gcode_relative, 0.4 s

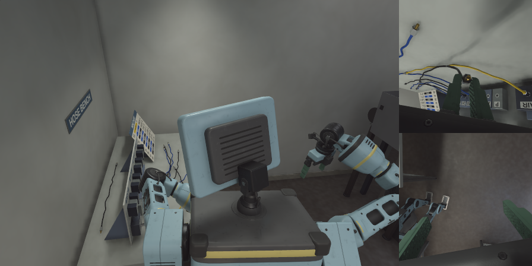R 356 -364 428, 14 7 -99, 44 -90 0, 110. L 399 151 119, 54 43 -73, -62 78 1, 13. Base. Camera -474 161 1085, 87 -3 -49, -2 -100 1

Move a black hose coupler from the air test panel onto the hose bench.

T2 G91 G1 X-17.8 Y-3.2 Z-70.8 A-0.3 B0.3 C0.5 S0.0
